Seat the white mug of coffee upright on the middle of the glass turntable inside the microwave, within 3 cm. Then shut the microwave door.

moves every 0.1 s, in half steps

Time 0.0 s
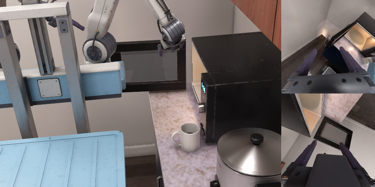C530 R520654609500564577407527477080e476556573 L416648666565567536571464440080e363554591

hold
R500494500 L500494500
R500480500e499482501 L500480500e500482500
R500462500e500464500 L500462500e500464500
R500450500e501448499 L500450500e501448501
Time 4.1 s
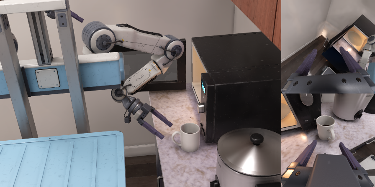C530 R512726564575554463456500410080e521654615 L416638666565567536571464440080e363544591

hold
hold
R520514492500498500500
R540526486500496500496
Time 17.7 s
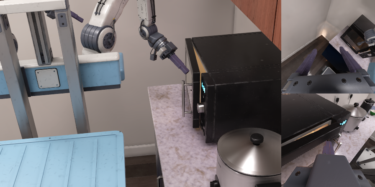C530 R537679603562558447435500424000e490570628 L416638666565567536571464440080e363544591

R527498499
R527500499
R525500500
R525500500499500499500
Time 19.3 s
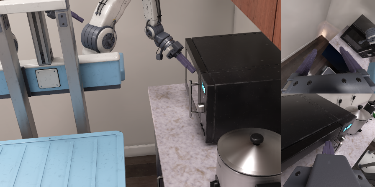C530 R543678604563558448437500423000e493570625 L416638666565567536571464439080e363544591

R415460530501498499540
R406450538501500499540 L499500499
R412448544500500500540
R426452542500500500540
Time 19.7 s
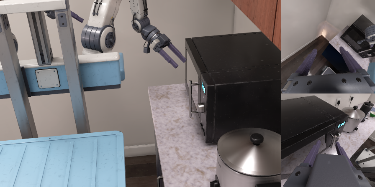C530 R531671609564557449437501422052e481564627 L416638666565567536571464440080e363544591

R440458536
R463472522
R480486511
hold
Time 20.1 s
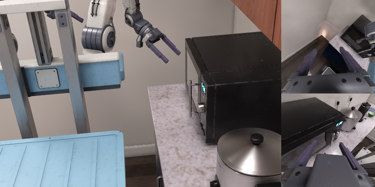C530 R523666614564557449438501422079e473560626 L416638666565567536571464440080e363544591

hold
hold
hold
hold
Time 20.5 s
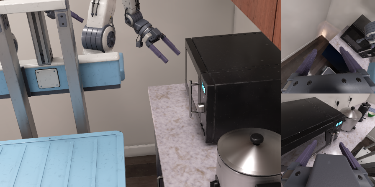C530 R523666614564557449437501422079e473560626 L416638666565567536571464440080e363544591

hold
hold
hold
hold
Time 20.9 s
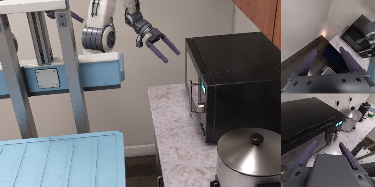C530 R523666614564557449437501422079e473560626 L416638666565567536571464440080e363544591

hold
hold
hold
hold
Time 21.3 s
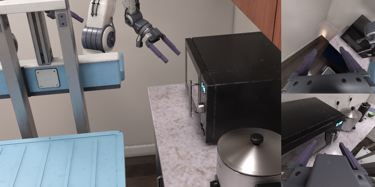C530 R523666614564557449437501422079e473560626 L416638666565567536571464440080e363544591

hold
hold
hold
hold
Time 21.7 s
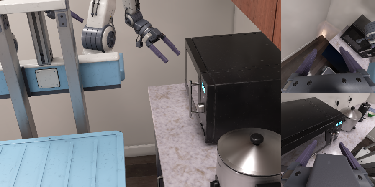C530 R523666614564557449437501422079e473560626 L416638666565567536571464440080e363544591

done
